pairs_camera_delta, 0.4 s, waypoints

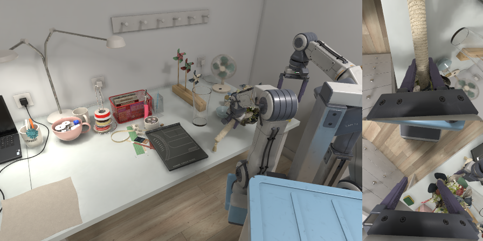R 470 -98 1010, -1 84 55, -98 -13 17, 80. L 264 20 1190, 5 44 90, -73 -60 33, 29. Camera 786, 1 -84 -55

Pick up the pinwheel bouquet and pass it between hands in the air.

R: position x=+0 y=+0 z=+0 | L: position x=+56 y=+2 z=+57 rotation rx=-0.2 ry=+0.7 rz=-0.2 grip=-29
